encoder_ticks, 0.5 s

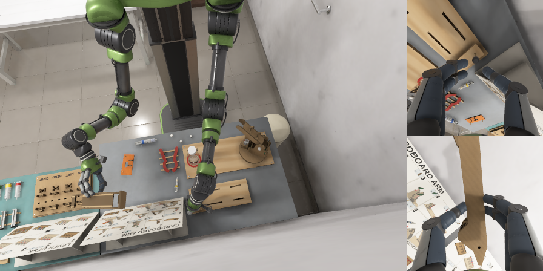R joints 34 16 114 47 -90 -12, 660 -400 1173, 99 13 8, -2 -42 91, 25, tips 0 -21 144, 12 21 147, -12 20 146. L joints -17 47 52 20 -64 149, 748 -20 940, 0 0 -100, 71 -71 0, 26, tips 0 22 145, 12 -21 147, -12 -21 147. Torso joints 637. Base. Camera 858 12 2096, -36 5 -93, 17 98 -1
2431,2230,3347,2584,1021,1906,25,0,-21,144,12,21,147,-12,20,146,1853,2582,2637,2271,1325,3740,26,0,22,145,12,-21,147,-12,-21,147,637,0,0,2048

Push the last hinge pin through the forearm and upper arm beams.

2431,2230,3347,2583,1021,1907,10,0,6,132,12,-6,135,-12,-6,134,1855,2594,2548,2289,1398,3706,26,0,22,145,12,-20,147,-12,-20,146,637,0,0,2048
